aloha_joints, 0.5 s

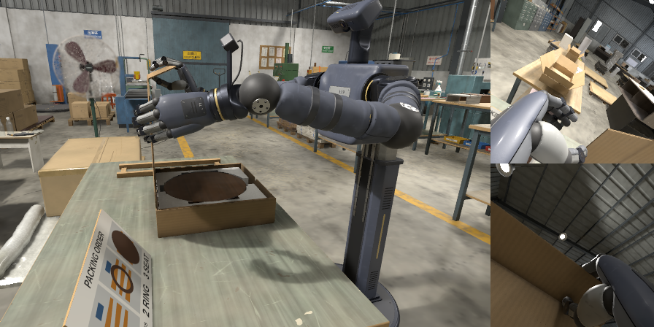R joints 77 14 -83 74 -57 -68 110, 750 -17 406, 100 -3 6, -6 0 100, 7, tips 16 37 121, 21 60 124, 4 60 124, -12 61 121, -27 75 109. L joints 77 49 -61 61 104 -34 46, 775 321 330, 42 -84 -34, -90 -45 0, 39, tips 15 -20 124, 21 -73 125, 4 -74 125, -13 -74 122, -28 -76 110. Torso joints 680. Base. Camera 804 960 428, -32 -90 -30, -94 33 3
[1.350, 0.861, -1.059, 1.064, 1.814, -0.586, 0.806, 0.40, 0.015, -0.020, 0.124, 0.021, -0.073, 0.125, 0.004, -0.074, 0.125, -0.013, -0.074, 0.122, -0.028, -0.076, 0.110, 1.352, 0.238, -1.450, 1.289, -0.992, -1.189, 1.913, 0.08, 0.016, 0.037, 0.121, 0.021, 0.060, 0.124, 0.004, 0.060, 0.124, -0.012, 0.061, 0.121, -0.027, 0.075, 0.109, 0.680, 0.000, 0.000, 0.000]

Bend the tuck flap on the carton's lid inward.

[1.350, 0.859, -1.058, 1.061, 1.814, -0.587, 0.803, 0.40, 0.015, -0.020, 0.124, 0.021, -0.072, 0.125, 0.004, -0.074, 0.125, -0.013, -0.074, 0.122, -0.028, -0.076, 0.110, 1.351, 0.238, -1.449, 1.286, -0.994, -1.187, 1.915, 0.00, 0.017, 0.050, 0.117, 0.021, 0.051, 0.122, 0.004, 0.054, 0.123, -0.012, 0.059, 0.121, -0.027, 0.072, 0.109, 0.680, 0.000, 0.000, 0.000]
